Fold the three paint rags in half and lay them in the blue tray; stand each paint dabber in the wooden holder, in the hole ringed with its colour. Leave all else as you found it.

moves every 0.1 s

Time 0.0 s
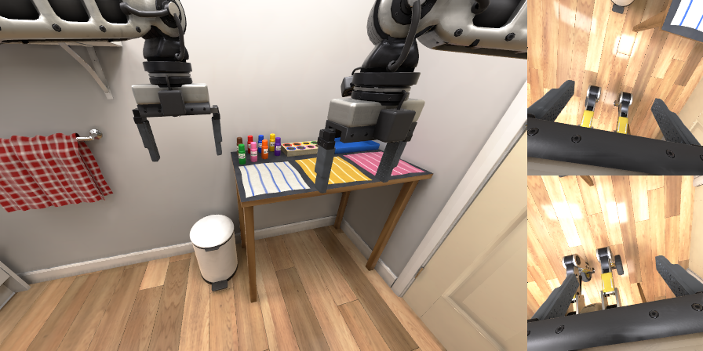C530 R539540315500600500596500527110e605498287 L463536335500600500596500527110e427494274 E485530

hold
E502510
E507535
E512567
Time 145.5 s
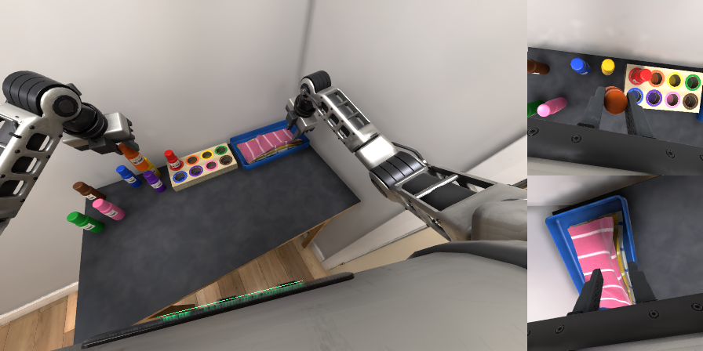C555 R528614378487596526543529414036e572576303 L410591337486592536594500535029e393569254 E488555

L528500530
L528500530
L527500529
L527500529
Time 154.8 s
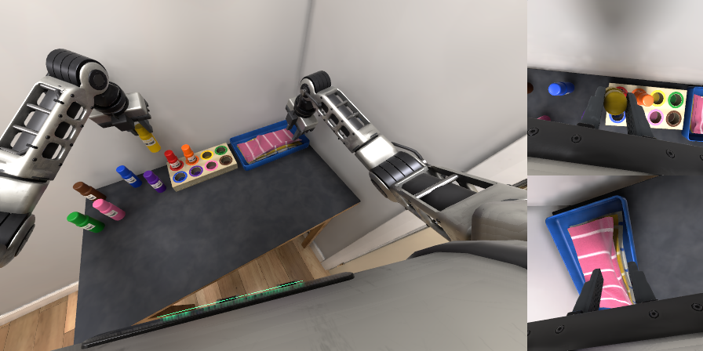C555 R528614378487596526543529414036e572576303 L412590354486592537594500535029e401565269 E488555

L537500515
L537501515
L537500516
L537500515
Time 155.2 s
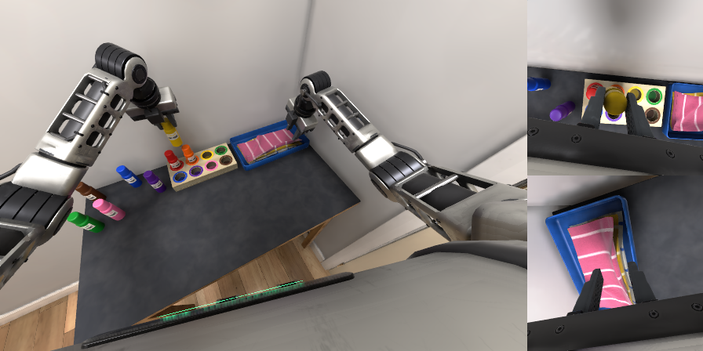C555 R528614378487596526543529414036e572576303 L428590361486592537594500535029e411565278 E488555

L535500514
L534506513
L532513513
L522522509
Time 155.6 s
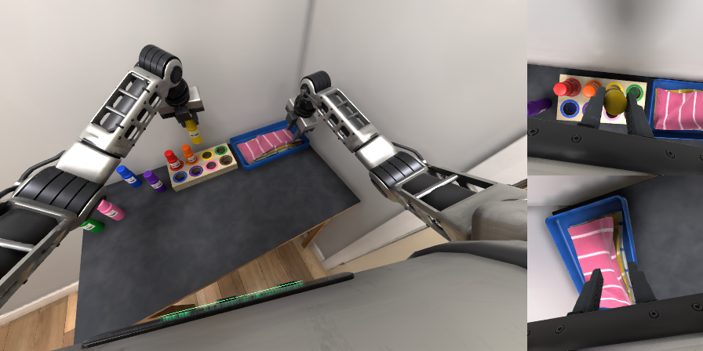C555 R528614378487596526543529414036e572576303 L445594367486592537594500535029e422564284 E488555

L511528505
L504534501
L501534500e500510494
L500528499
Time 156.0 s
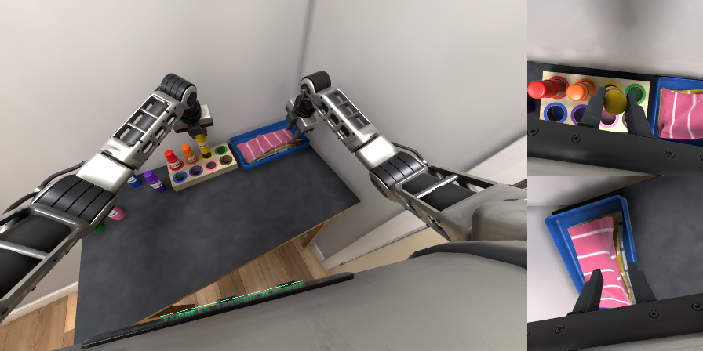C555 R528614378487596526543529414036e572576303 L446608368486592537594500535029e425568283 E488555

L499518500
L500508500
L500502500
hold
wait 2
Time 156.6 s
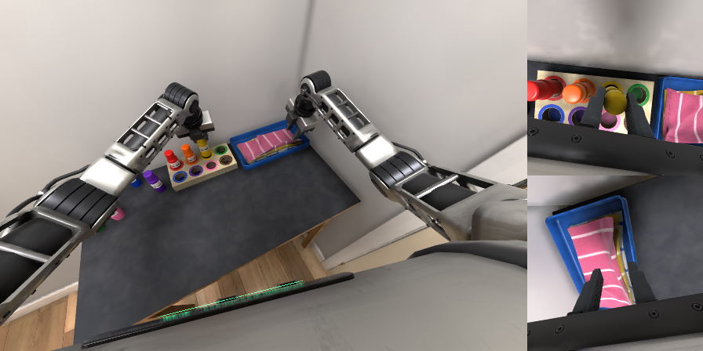C555 R528613378487596526543529414036e572576303 L446611368486592537594500535029e425570282 E488555

L500501501
L499503502
L499505501
L500505500
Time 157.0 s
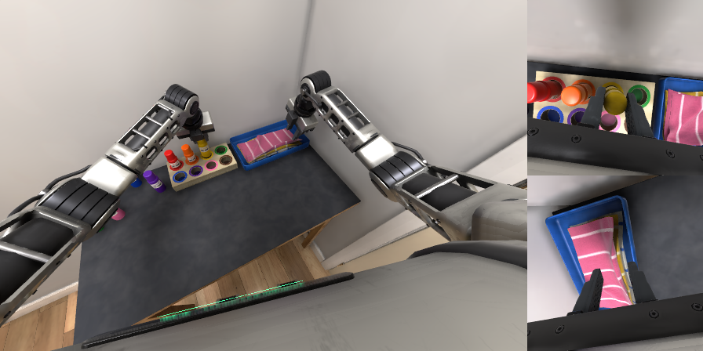C555 R528614378487596526543529414036e572576303 L446613368486592537594500535029e425570282 E488555

L500505500
L500505500
L500506500
L500506500
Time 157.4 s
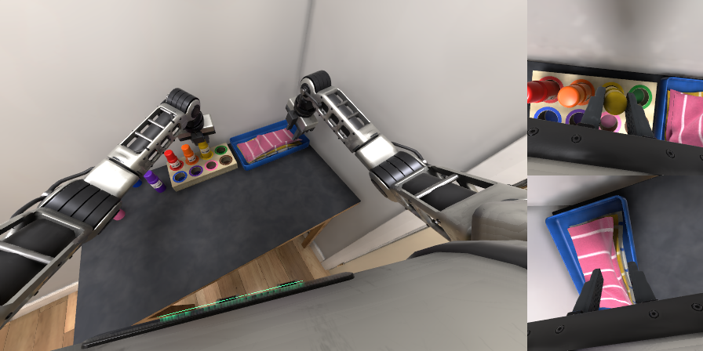C555 R528614378487596526543529414036e572576303 L446615369486592537594500535029e426570282 E488555

L500505500
L500505500
L500505500
L500505500
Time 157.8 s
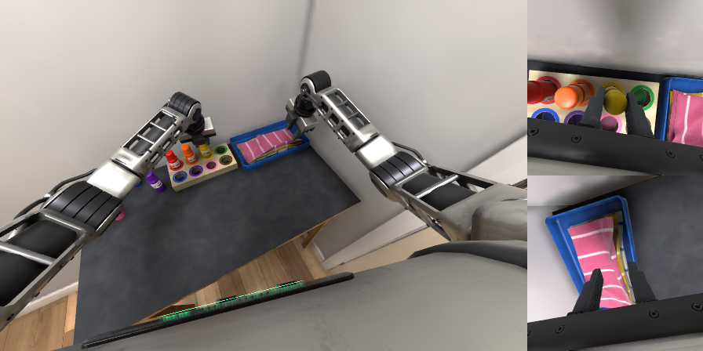C555 R528614378487596526543529414036e572576303 L446617369486592537594500535029e426571282 E488555

L500505500
L500505500
hold
hold
L500501499500500500517
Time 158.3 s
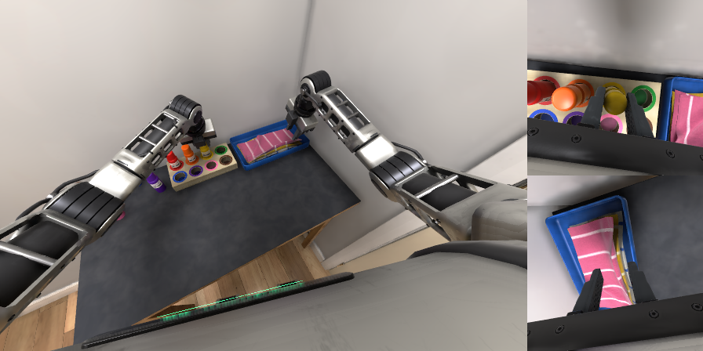C555 R528613378487596526543529414036e572576303 L446619369486592537594500535029e427572281 E488555

hold
L500501500
hold
hold
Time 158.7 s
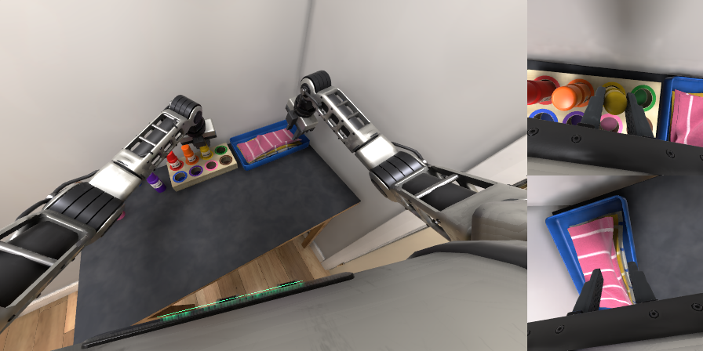C555 R528613378487596526543529414036e572576303 L446619369486592537594500535037e427572281 E488555

hold
hold
hold
L500498500
L501493498
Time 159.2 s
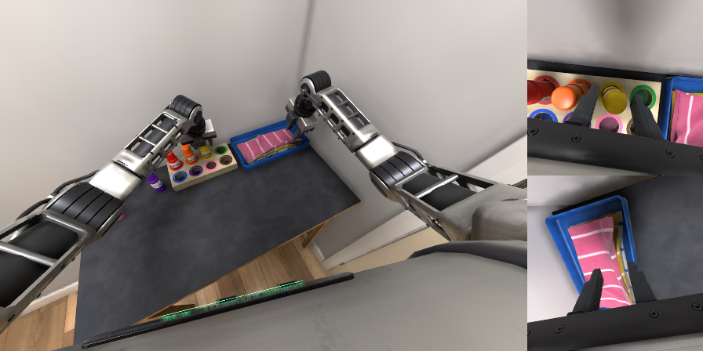C555 R528614378487596526543529414036e572576303 L446619368486592537594500535046e427572281 E488555

L501486494
L499478488
L495474481
L485478475
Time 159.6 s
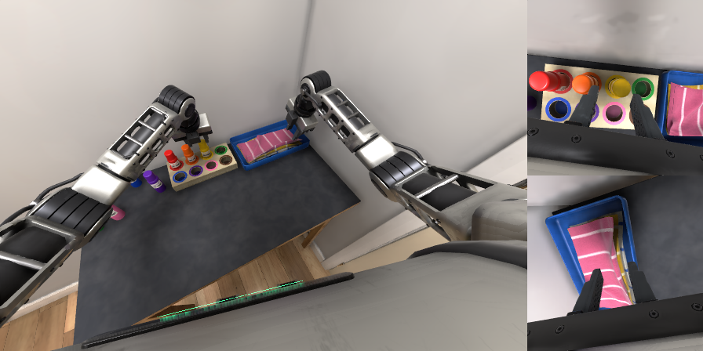C555 R528614378487596526543529414036e572576303 L445609362486592537594500535046e422572279 E488555

L476486470
L471493468
L469497468
L468499469e469501471
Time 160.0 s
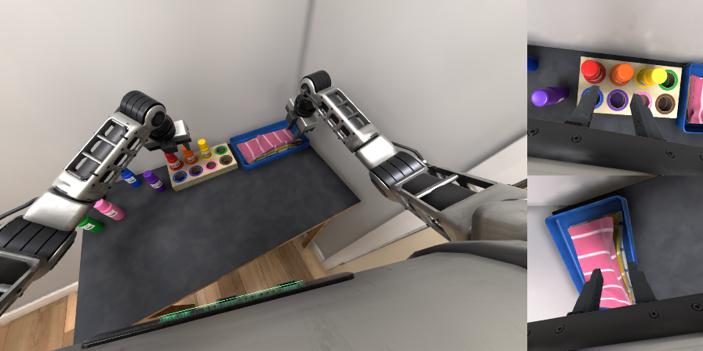C555 R528614378487596526543529414036e572576303 L432606348486592537594500535046e409575268 E488555

L466499470
L465499470
L466500469
L466500469
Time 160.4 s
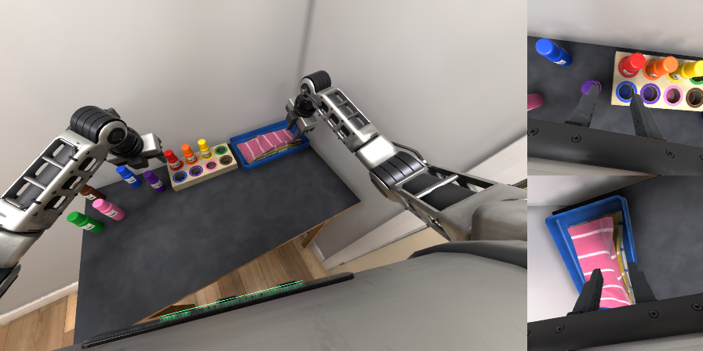C555 R528614378487596526543529414036e572576303 L419606337486592537594500535046e396574254 E488555

L466500470
L466501470
L467501470
L467501469
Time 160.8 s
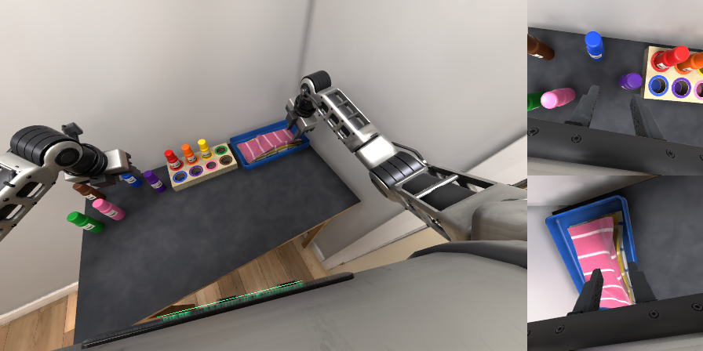C555 R528614378487596526543529414036e572576303 L403606322486592537594500535046e386569237 E488555

L467502469
L468503470
L468504470
L467505469e484451467
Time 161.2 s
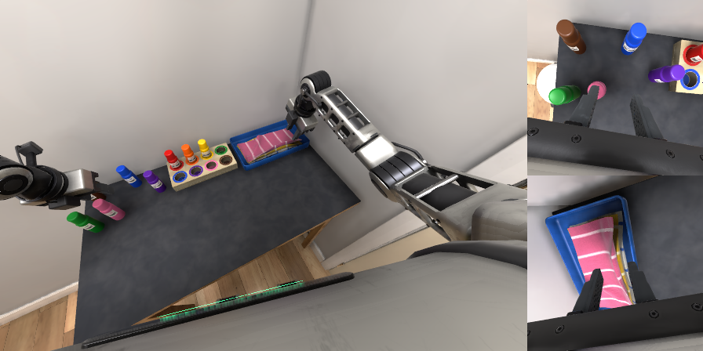C555 R528614378487596526543529414036e572576303 L389607308486592537594500535046e378556220 E488555

L467505469
L468504471
L471504474
L478503481
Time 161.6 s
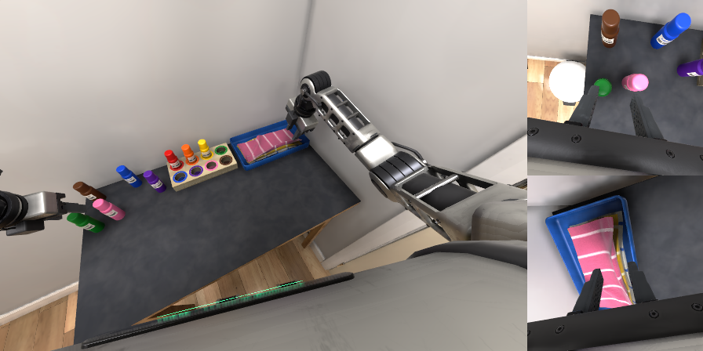C555 R528614378487596526543529414036e572576303 L376609296486592537594500535046e374526214 E488555

L486501487
L493501493
hold
hold
hold
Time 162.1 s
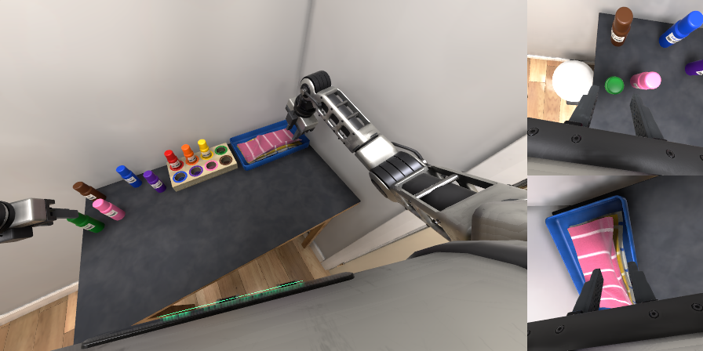C555 R528614378487596526543529414036e572576303 L373610294486592537594500535046e374518215 E488555

L500502501
L499504502
L498509504
L497512506
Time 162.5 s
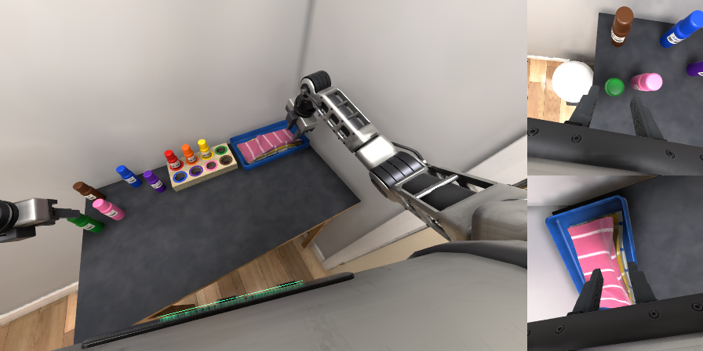C555 R528614378487596526543529414036e572576303 L373612295486592537594500535046e374522214 E488555

L497514506499500499500
L497514506
L498514506
L498513506
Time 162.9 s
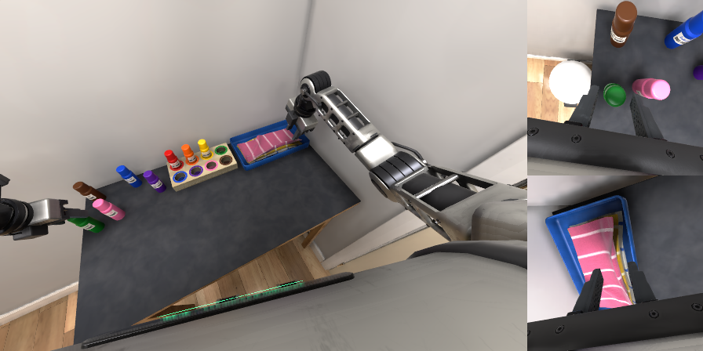C555 R528614378487596526543529414036e572576303 L372618297487592536594500535046e375537212 E488555

L499510504
L499507502
hold
hold
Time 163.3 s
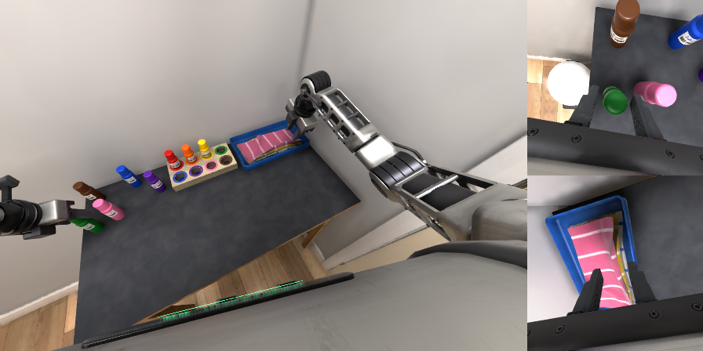C555 R528614378487596526543529414036e572576303 L371621299487592536594500535046e376543212 E488555

hold
L500500500500500500495
hold
L500500500500500500495
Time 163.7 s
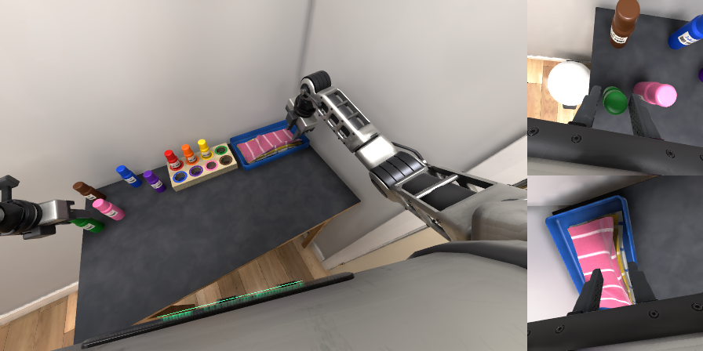C555 R528614378487596526543529414036e572576303 L371621299487592536594500535041e376543212 E488555

hold
L500500500500500500495
hold
L500500500500500500495
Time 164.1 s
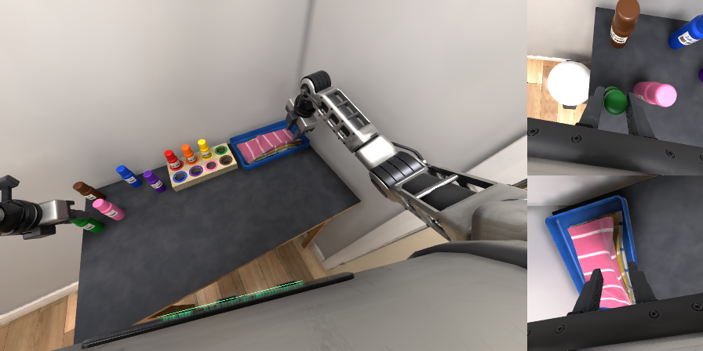C555 R528614378487596526543529414036e572576303 L371621298487592536594500535031e376543212 E488555

hold
L500500500500500500495
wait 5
L500494500
L501487499501500501500
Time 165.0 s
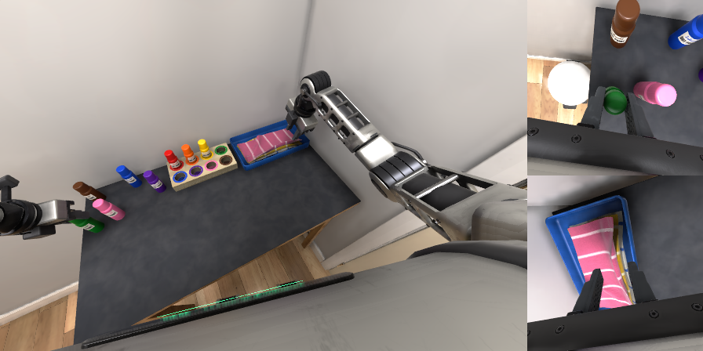C555 R528614378487596526543529414036e572576303 L371621298487592536594500535028e375542212 E488555

L505478495
L511474491
L521476490
L529483492
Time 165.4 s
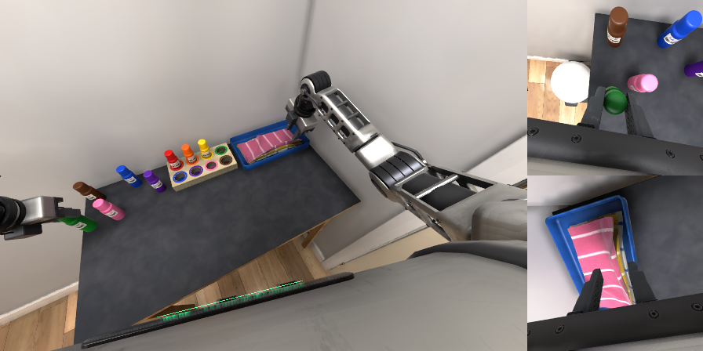C555 R528614378487596526543529414036e572576303 L376610295486592537594501535028e374522215 E488555

L535489501
L538493509
L536496514e505578493
L533496518e511579504
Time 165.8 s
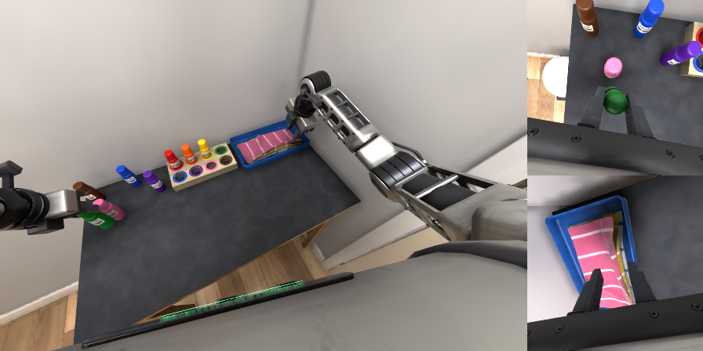C555 R528614378487596526543529414036e572576303 L392607298486592536594500535028e375538212 E488555

L534497521
L534498521
L533498522
L532499522
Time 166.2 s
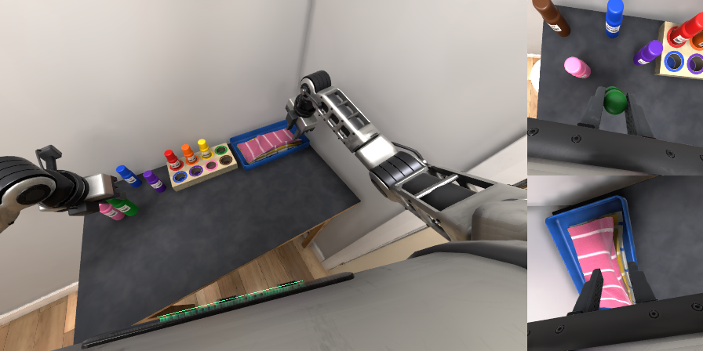C555 R528614378487596526543529414036e572576303 L406605307486592537594501535028e382563223 E488555

L533499522
L533499523e517520536
L531499523e518515536
L530499524e521515534
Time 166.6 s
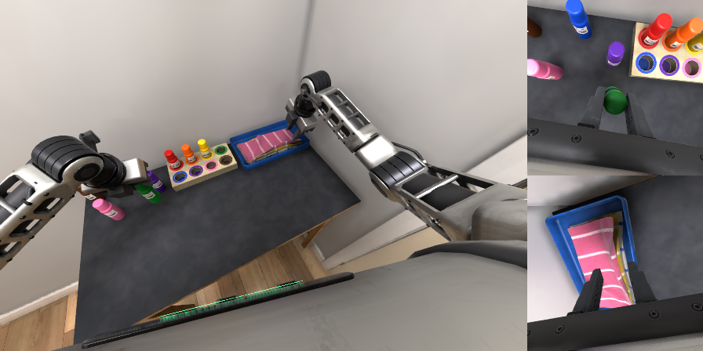C555 R528614378487596526543529414036e572576303 L420605317486592537594501535028e389573239 E488555

L531500524e523514534
L530500525e524510533
L529500526e524507532
L528499527
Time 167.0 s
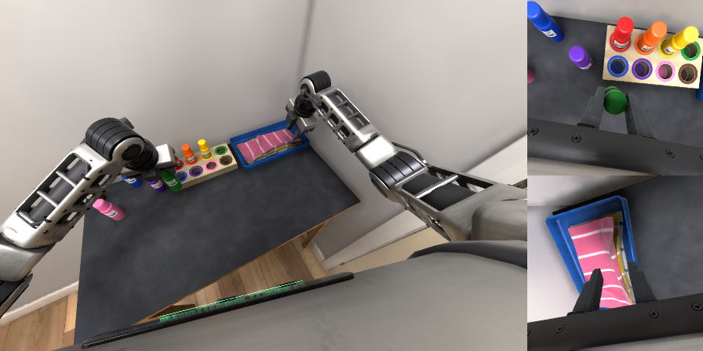C555 R528614378487596526543529414036e572576303 L433605328486592536594501535028e400578253 E488555

L528499528
L527499528
L527500529
L527500529
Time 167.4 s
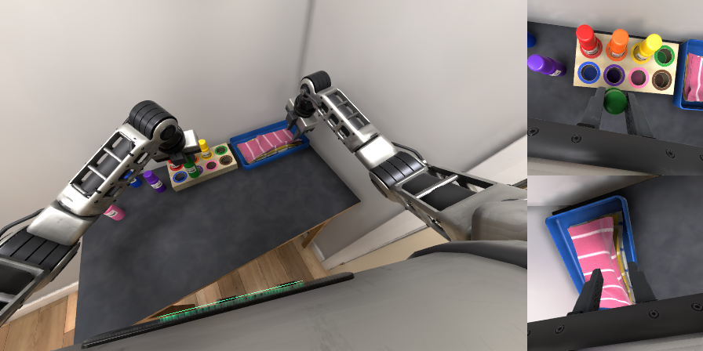C555 R528614378487596526543529414036e572576303 L445605341486592536594501535028e411578266 E488555

L527500530
L527500532
L525500533
L521500533
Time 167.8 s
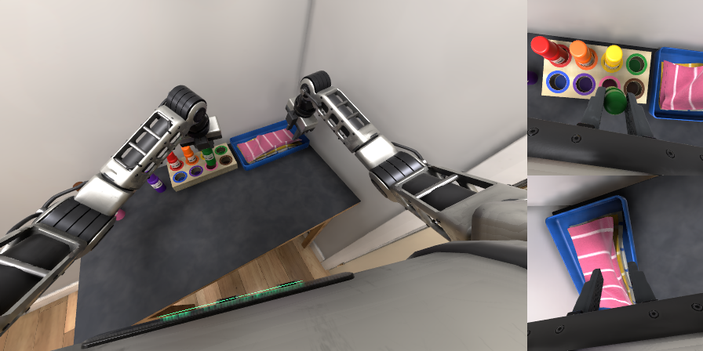C555 R528614378487596526543529414036e572576303 L456605355486592536594501535028e424574278 E488555

L515501533
L509502534
L501506534
L496509531
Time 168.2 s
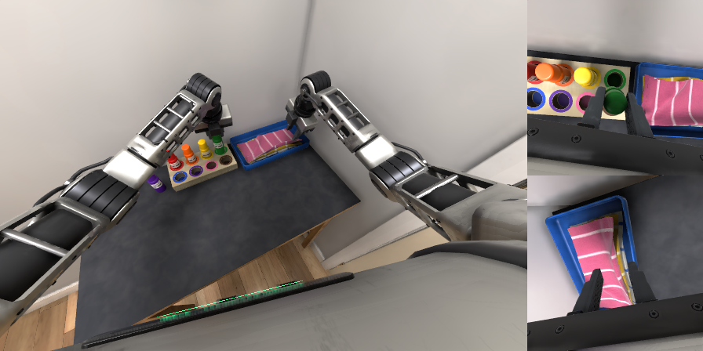C555 R528614378487596526543529414036e572576303 L460607369486592536594501535028e435567286 E488555

L495512520
L496512509
L497508503
hold
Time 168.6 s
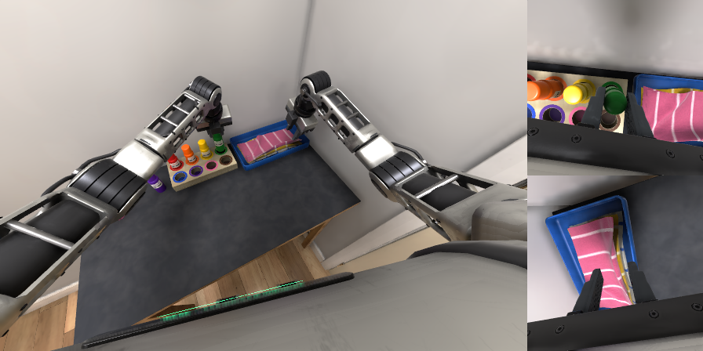C555 R528614378487596526543529414036e572576303 L459611375486592537594501535028e438565289 E488555

hold
hold
L500501500
L500503500
L500504500
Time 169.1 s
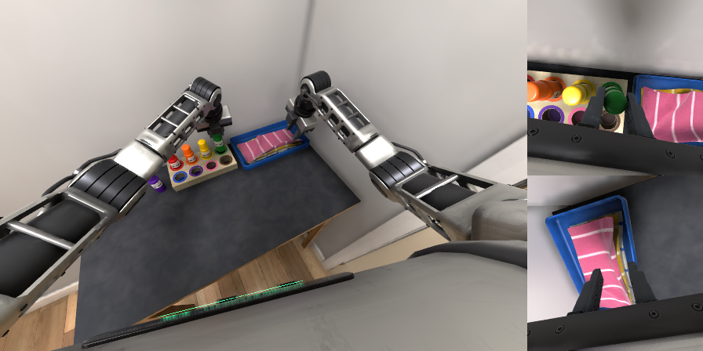C555 R528614378487596526543529414036e572576303 L459612375486592537594500535028e438565288 E488555

L500505500
L500505500
L500506500
L500505500
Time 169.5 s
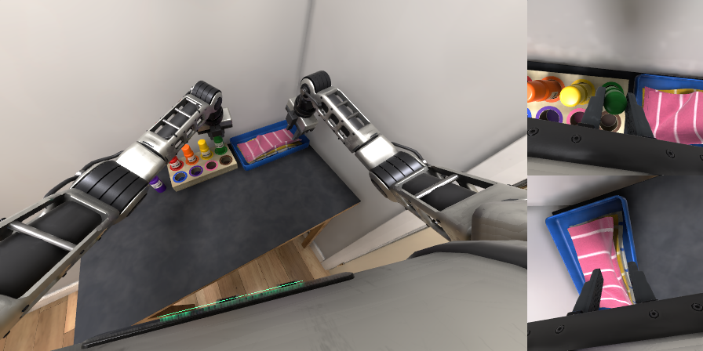C555 R528614378487596526543529414036e572576303 L459614375486592537594500535028e439566288 E488555

L500505500
L500505500
L500505500
L500505500
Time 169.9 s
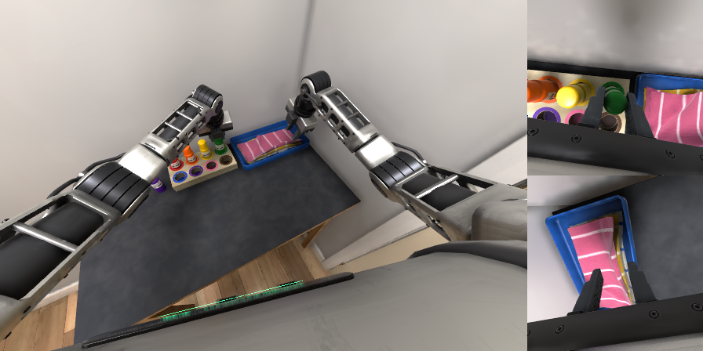C555 R528614378487596526543529414036e572576303 L459616375486592537594500535028e439566288 E488555

L500505500
L500505500
L500506500
hold
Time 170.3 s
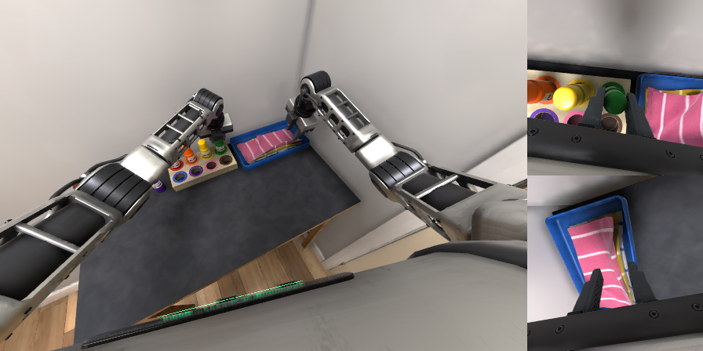C555 R528614378487596526543529414036e572576303 L459619375486592537594500535028e440567288 E488555

L500502500
hold
hold
L500502500500499500518
hold
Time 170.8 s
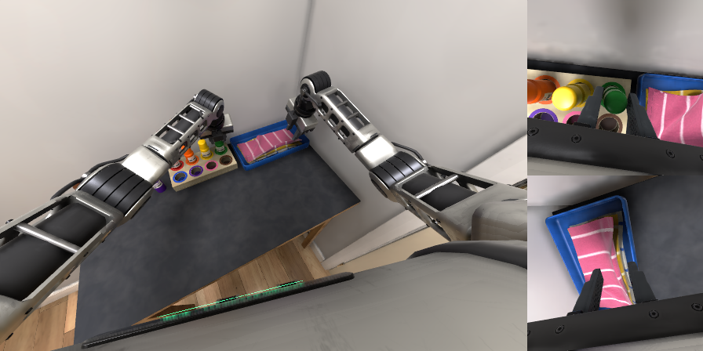C555 R528614378487596526543529414036e572576303 L459619375486592537594501535046e440567288 E488555

L500501500500500500500
hold
hold
hold
L501497499
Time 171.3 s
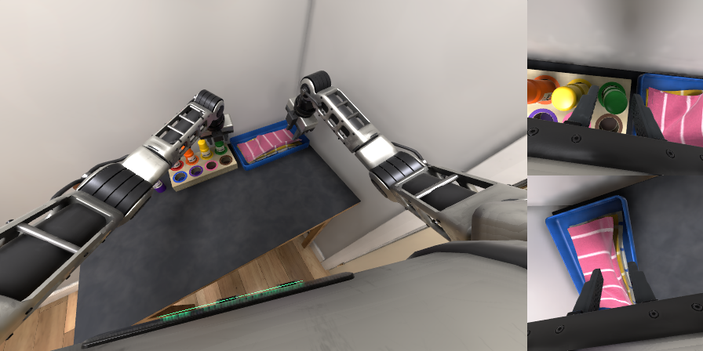C555 R528614378487596526543529414036e572576303 L459619375486592537594501535046e440567288 E488555

L502491496
L500482491500500499500
L497472485
L490472479
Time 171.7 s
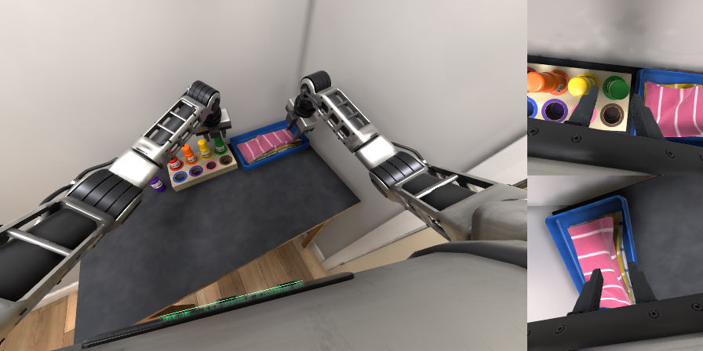C555 R528614378487596526543529414036e572576303 L458610370487592537594500535046e435569286 E488555

L480481474
L471491471
L465496471
L462499471
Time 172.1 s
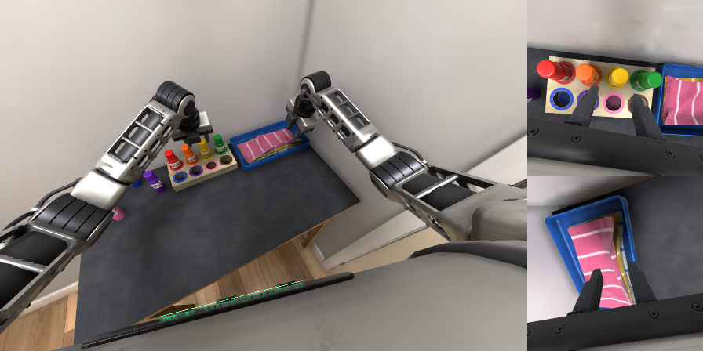C555 R528614378487596526543529414036e572576303 L448606359487592537594500535046e422574277 E488555

L462500471
L462500471
L463501471
L464503471e469500469
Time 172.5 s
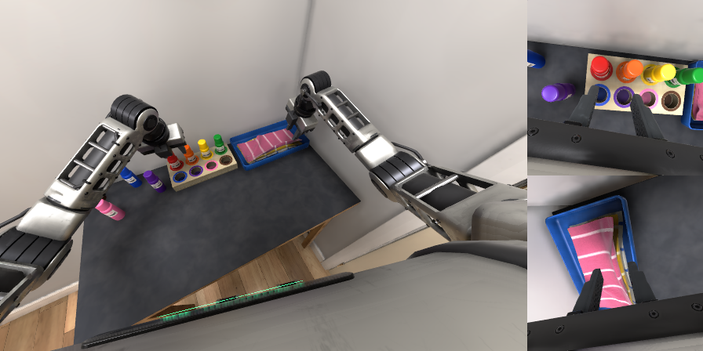C555 R528614378487596526543529414036e572576303 L429606345487592537594500535046e408577264 E488555

L465505472
L465506473
L467507473
L472507477
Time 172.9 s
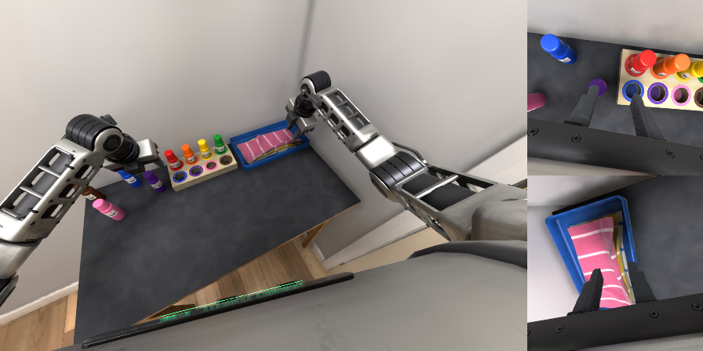C555 R528614378487596526543529414036e572576303 L415609333487592537594500535046e396576250 E488555

L480505484
L489503492
hold
hold
L500500500
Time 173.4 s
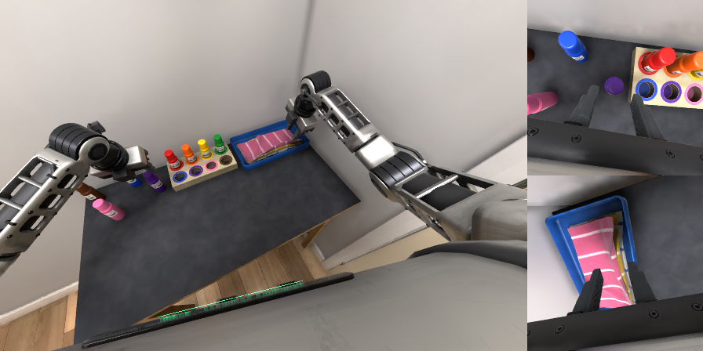C555 R528614378487596526543529414036e572576303 L411610330487592537594500535046e393575244 E488555

hold
L500501500
L499503501
L499507503
L498511504
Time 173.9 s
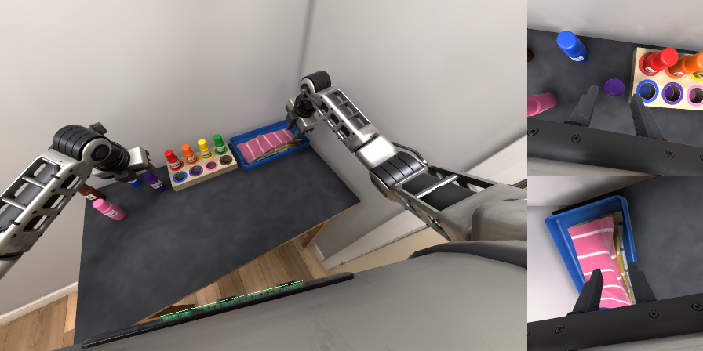C555 R528614378487596526543529414036e572576303 L410612331487592537594500535046e393575244 E488555

L498513505
L498514506
L498514506
L498514505
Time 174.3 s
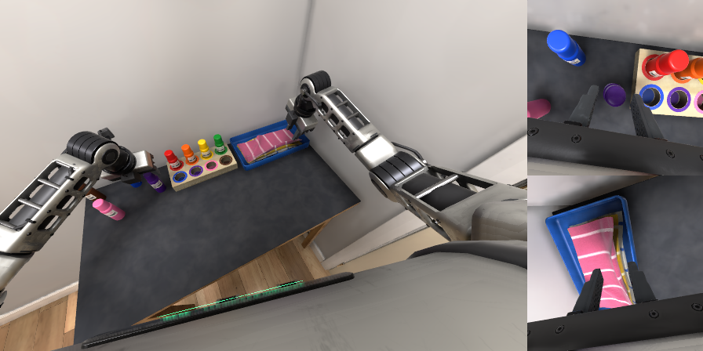C555 R528614378487596526543529414036e572576303 L409618333487592537594500535046e395577245 E488555

L499512504
L499508503
L499504502
hold
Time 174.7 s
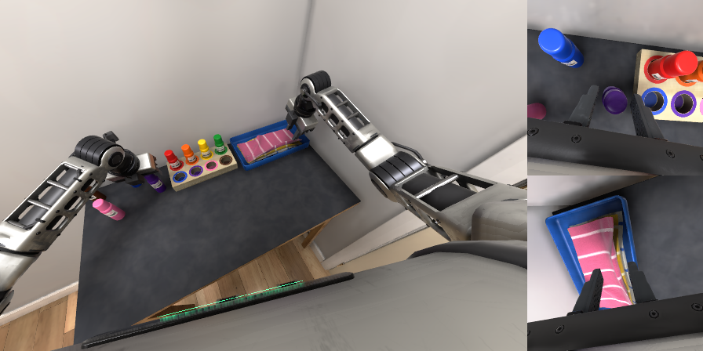C555 R528614378487596526543529414036e572576303 L409621334487592537594500535046e396578245 E488555

hold
L500500500500499501495
hold
L500500500500500500495
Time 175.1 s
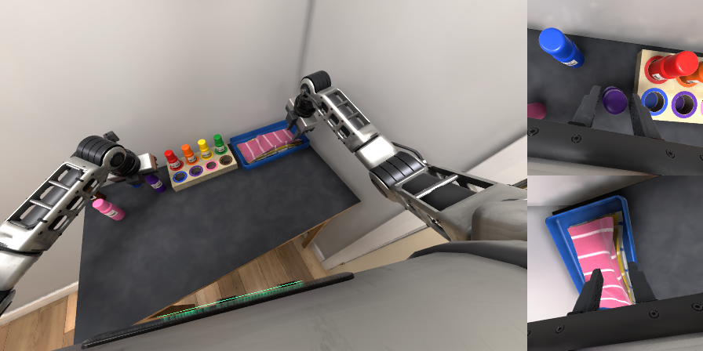C555 R528614378487596526543529414036e572576303 L409621334486592536593500536037e396578245 E488555

hold
L500500500500500500495
hold
L500500500500500500495
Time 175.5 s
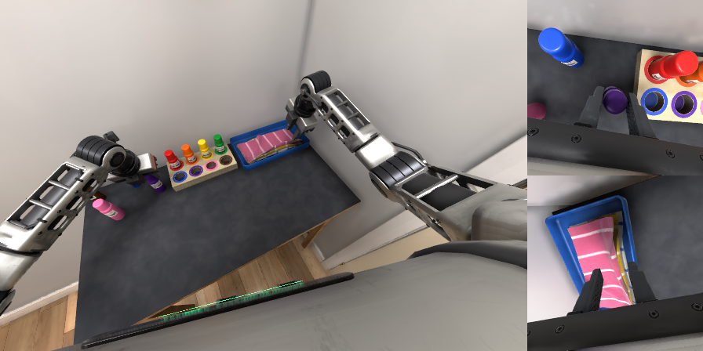C555 R528614378487596526543529414036e572576303 L409621334486592536593500536029e396578245 E488555

hold
L500500500500500500495
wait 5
L500494500
L500487500
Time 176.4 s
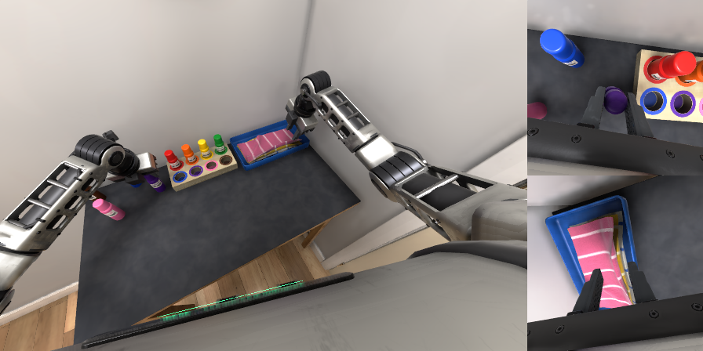C555 R528614378487596526543529414036e572576303 L409619334486592537593500535028e396578246 E488555

L499478501
L501473501
L510472503
L519476506
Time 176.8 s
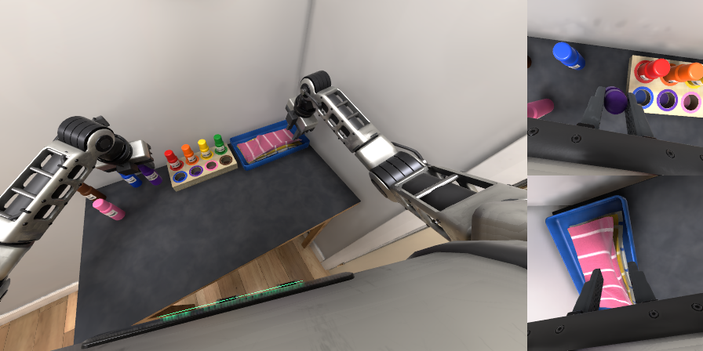C555 R528614378487596526543529414036e572576303 L411610335486592537593500536028e395575248 E488555

L525484510
L528493513
L530498514
L532499515500501500500
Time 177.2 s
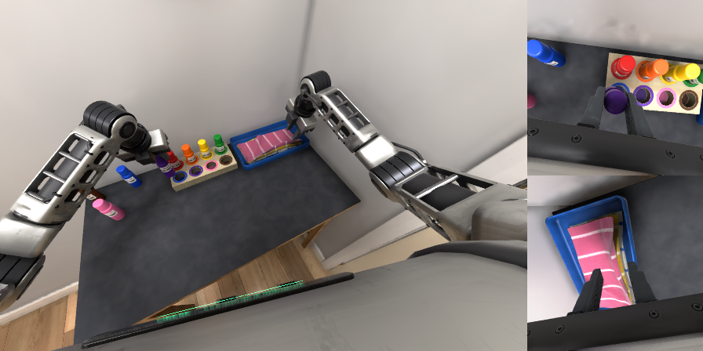C555 R528614378487596526543529414036e572576303 L424605341486592536593500535028e401576257 E488555

L532499516e518500522
L530501516
L528506514
L524512512
